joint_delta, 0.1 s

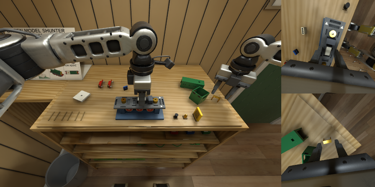R joints 94 65 -95 94 91 -88 -116, 455 -361 60, 0 0 -100, -57 -82 0, 43. L joints 92 15 -85 99 93 -95 -5, 389 -4 102, 0 0 -100, -100 -1 0, 40. Torso joints 398. Base. Head 0 45. Camera 121 0 393, 71 0 -71, 0 -100 0

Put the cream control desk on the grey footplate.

R500500500500500500500500 L515491515475515482446500 B500500500
